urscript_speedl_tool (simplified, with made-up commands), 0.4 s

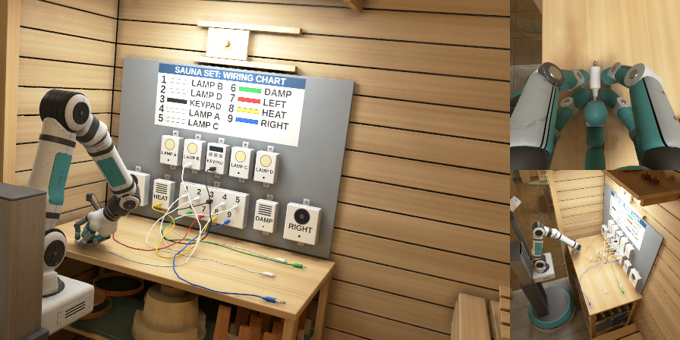R -511 592 1653, -60 75 28, 79 54 28, 24, tips 0 -24 147, 24 -8 147, 9 12 146, 13 -17 93, -14 -4 146. Base. Camera 609, 2 17 98, 99 -11 0

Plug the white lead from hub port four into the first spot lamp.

speedl(in_tool([0.000, 0.000, 0.000, 0.00, 0.00, 0.00]), a=5)
rq_move(232)
set_thumb([0.000, 0.000, 0.000])
set_index([0.000, 0.000, 0.000])
set_middle([-0.015, -0.019, -0.010])
set_ring([0.000, 0.000, 0.000])
set_little([0.021, 0.006, -0.010])
set_base([0.000, 0.000, 0.000])
